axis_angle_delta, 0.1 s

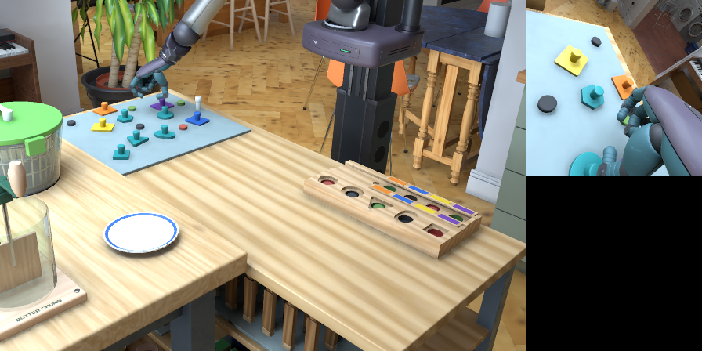R 527 -352 64, 0 1 -100, 66 -75 -1, 23, tips 17 20 106, 16 74 107, 6 43 74, -10 40 66, -21 40 59. Base. Camera 1576 1157 751, -64 -62 -46, -71 70 4

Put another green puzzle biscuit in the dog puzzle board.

position: 1.0 -6.6 -1.1; rotation: -0.04 -0.02 -1.00 9.0; gripper: 2.3; thumb: 0.0 0.0 0.0; index: 0.0 0.0 0.0; middle: 0.0 0.0 0.0; little: 0.0 0.0 0.0
base: 0.0 0.0 0.0
